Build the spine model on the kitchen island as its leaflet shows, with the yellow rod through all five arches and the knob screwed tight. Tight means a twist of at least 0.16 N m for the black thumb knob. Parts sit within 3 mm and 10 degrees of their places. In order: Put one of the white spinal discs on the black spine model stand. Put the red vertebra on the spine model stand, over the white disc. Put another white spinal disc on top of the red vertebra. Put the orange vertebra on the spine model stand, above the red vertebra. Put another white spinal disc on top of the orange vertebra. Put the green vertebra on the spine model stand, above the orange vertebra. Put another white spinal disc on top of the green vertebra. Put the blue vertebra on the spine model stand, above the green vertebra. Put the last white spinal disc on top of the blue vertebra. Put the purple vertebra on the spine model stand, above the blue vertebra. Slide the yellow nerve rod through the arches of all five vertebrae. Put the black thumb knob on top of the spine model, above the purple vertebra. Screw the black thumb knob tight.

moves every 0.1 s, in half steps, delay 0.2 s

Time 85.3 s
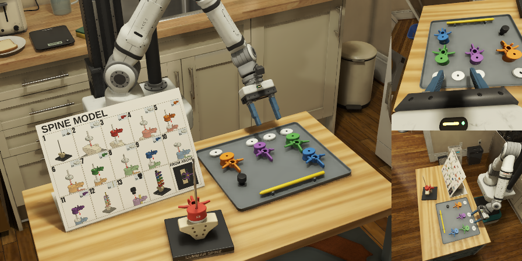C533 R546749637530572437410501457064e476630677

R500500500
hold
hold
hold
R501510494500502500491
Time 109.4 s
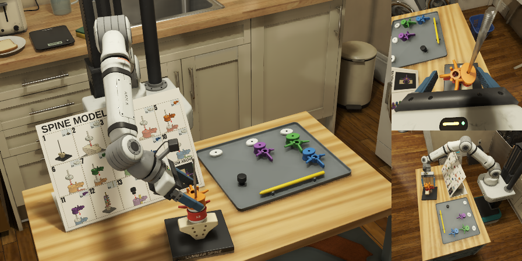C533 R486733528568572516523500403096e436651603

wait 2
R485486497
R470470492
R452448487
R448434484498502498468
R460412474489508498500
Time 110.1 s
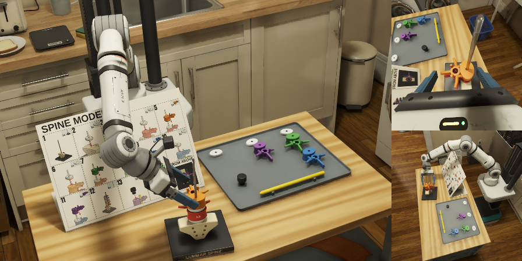C533 R483729527568572516523500403096e435651603

R479396468483516495500
R499386464480530492500
R505388464481542488500
R506394468484550483500
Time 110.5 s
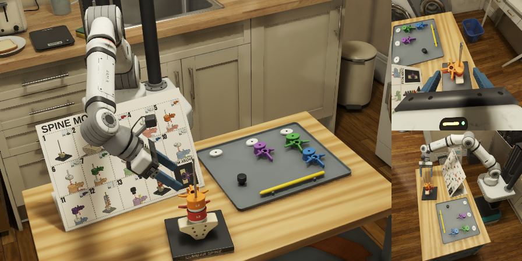C533 R476711522570571505515492402075e430645608

R507402474488554480500
R508408480491556477500
R509408486493554477500
R511406492495552475500
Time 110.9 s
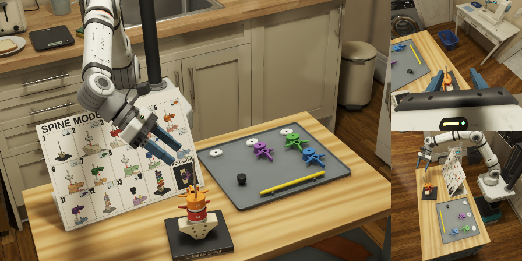C533 R477690516574562472479482404064e429634621

R512404500494552473500
R515406511496552470500
R519408525497550468500
R525416540501546465500
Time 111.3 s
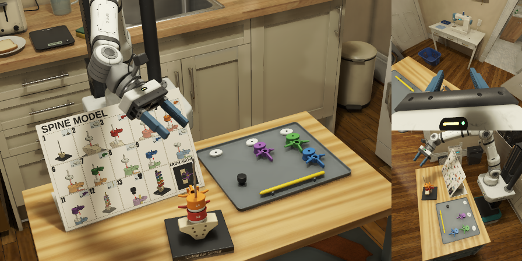C533 R480671514568546443442486419064e430626636

R528428556506544462500
R532450575511544463500
R532470587515542462500
R530492588517536466500
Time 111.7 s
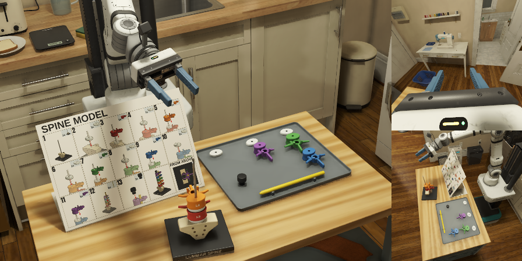C533 R485655523556532424418505442064e431619655

R527510582520532469500
R525524583523532471500
R527536590524534469500
R527550601525534470500
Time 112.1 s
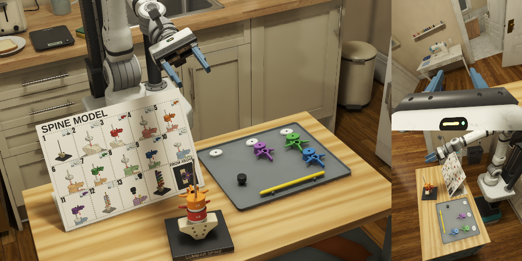C533 R491653540542530415411531467064e428616672

R526564605525532474500
R526576605525524483500
R525584603522510496500
R524590599520496506500
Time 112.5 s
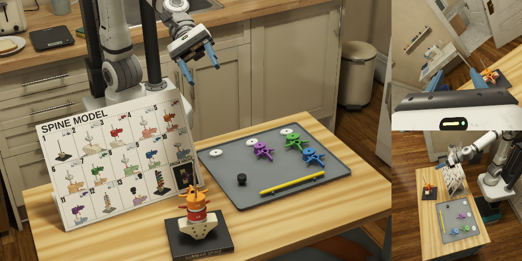C533 R497664561529538412415552494064e423616681

R522596596517486513500
R521600594515482515500
R518606590516480519500
R515610585517478521500
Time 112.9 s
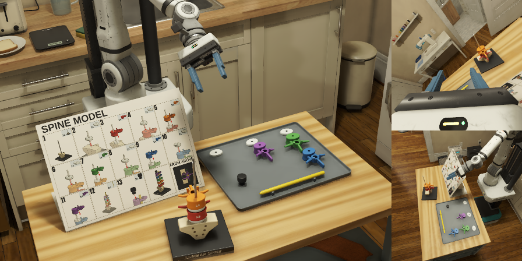C533 R502682581529549418413549498064e419616684

R512614579517480523500
R507618574517482525500
R504622571518482527500
R499624566518484529500
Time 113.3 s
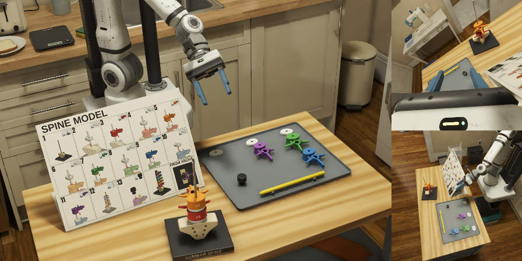C533 R505704598532562428408537491064e419616682

R494624558517486531500
R492622551517486533500
R488618543517488531500
R486602533514492528500
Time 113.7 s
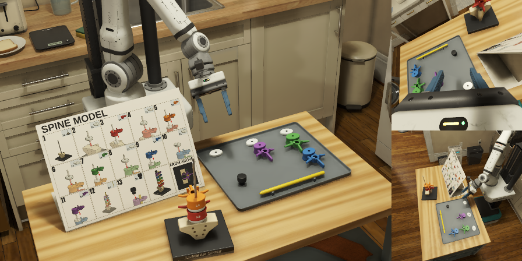C533 R504729610524575439403519484064e431616676

R486578523511496522500
R491552514507498515500
R493530507504498507500
R497516505503498504500
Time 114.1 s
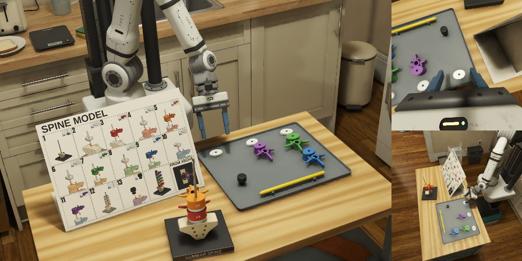C533 R502748617513584447402503481064e448619669

R498506502
hold
R500500500
hold
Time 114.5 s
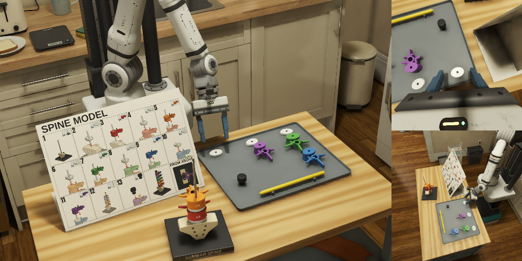C533 R502751617511585448402500480064e452621667

hold
R501512494500502500490
R502524489500506500500
R503534487500506500500
R503536487500506500500
R502534491
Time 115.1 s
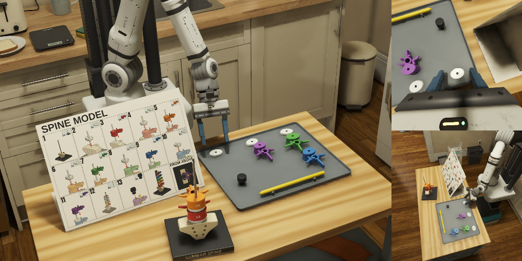C533 R502754616510585448402500482058e455622665

R501530496
R500522500
R498514500
R500506500
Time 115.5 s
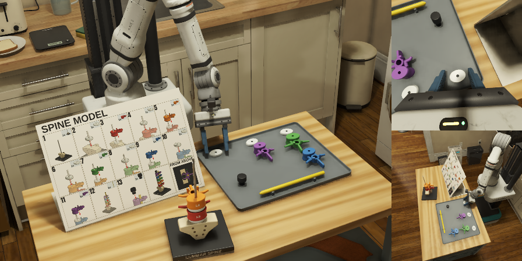C533 R502761615509585448401500484054e463625661

hold
hold
R500500500500500500460
R500500500500500500460
R500500500500500500460
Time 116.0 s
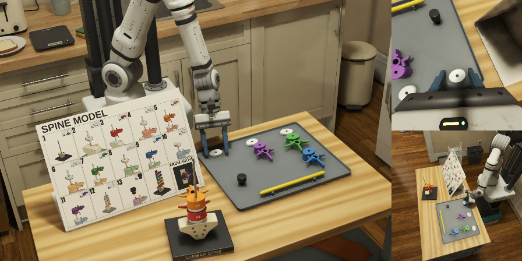C533 R502762615509585448401500484054e465626661

R500500500500500500460
R500500500500500500490
R500500500500500500490
R500500500500500500490
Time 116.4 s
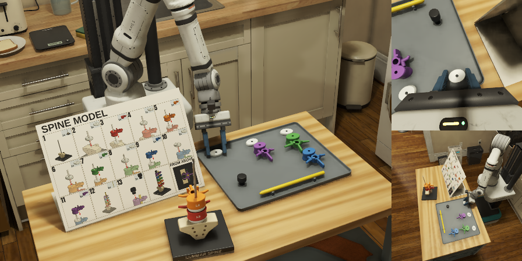C533 R502762615509585448401500484042e465626661

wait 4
R500480502
R500460500
R500436500498500498500
R500422498497500496500
R503400495492498491500
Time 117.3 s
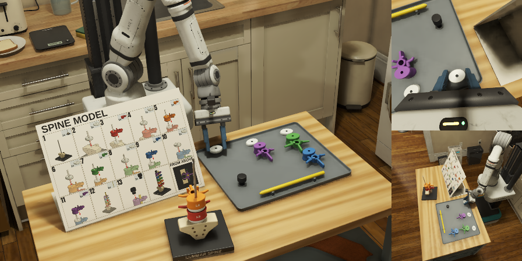C533 R502757615509585448401501484042e461624662

R500384490489496488500
R498376480488496490500
R496374470487496495500
R496374460490498500500
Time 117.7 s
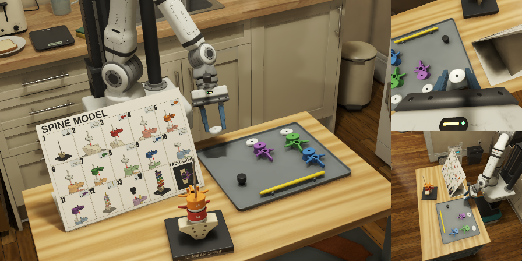C533 R502736613515581443402506482042e442618671

R492376451492500502500
R490382439
R486390431499502504500
R486398421503504505500
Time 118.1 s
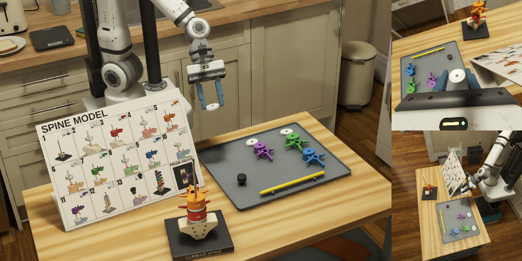C533 R501711605516577438402505481042e424616679

R484406413505504505500
R482416402507500505500
R480428394509498504500
R481442386509500504500
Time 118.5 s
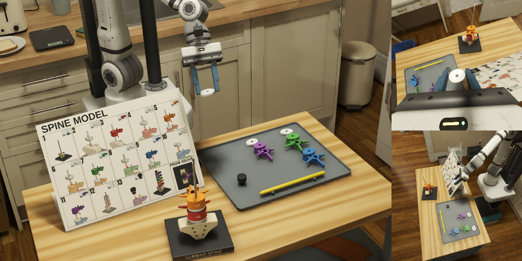C533 R497690588513579440402503483042e421616681

R481456379507504503500
R480472373502510500500
R480488371498516498500
R482510371496518499500
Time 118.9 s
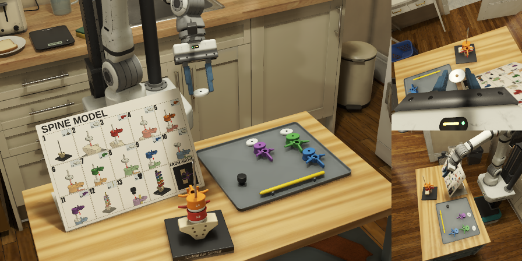C533 R493679565510583445401502484042e430616672

R484530375498516500500
R487550386502514502500
R490562402505512503500
R494558432503508504500
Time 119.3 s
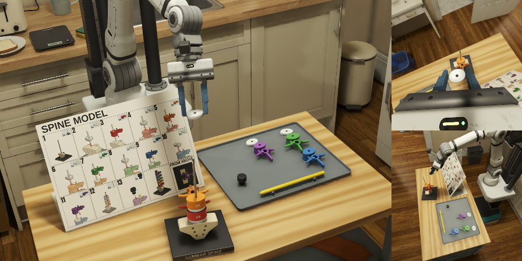C533 R488682540505583444400503495042e439620655

R497544458503504504500
R500526480
R500518488500502502500
R501510494
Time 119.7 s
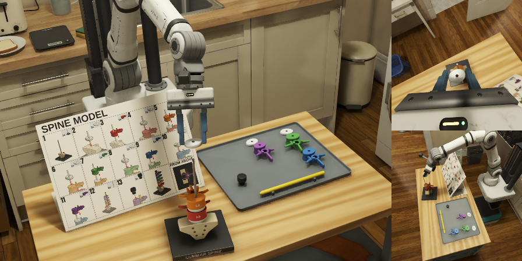C533 R487692527500585447400501501042e445626640

R500502498500500500500
R500498502
hold
hold
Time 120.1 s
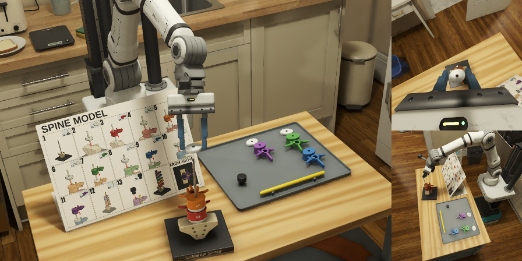C533 R487694525500585447400500501042e446627638

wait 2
R498502482500502500500
R499504465
R499510464500504500500
R499512474
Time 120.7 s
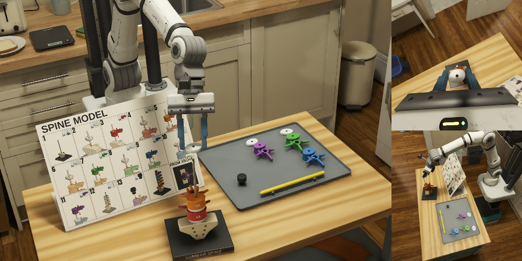C533 R487694525500585447400500501042e446627637

R498510488
R499512494
hold
R500504502
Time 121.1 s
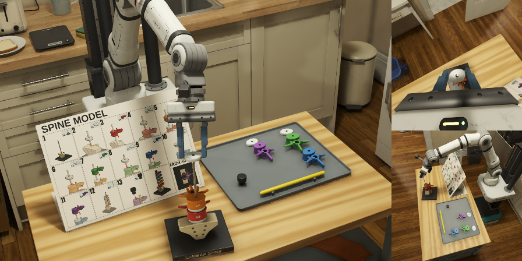C533 R487696519499585447400500503042e448630633

hold
hold
hold
R500514500
R500530500
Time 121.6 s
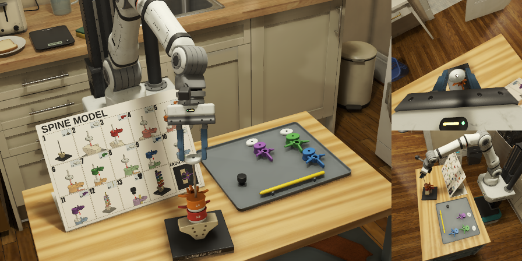C533 R487698519499585447400500503042e448630632

R500552500
R500566500
R500586500
R498594500
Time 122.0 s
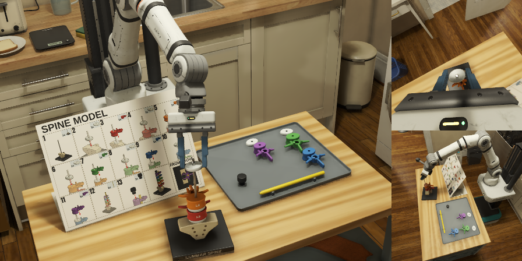C533 R487705519499585447400500503042e449631631

R498584500
R500562500
R500536502
R500522502
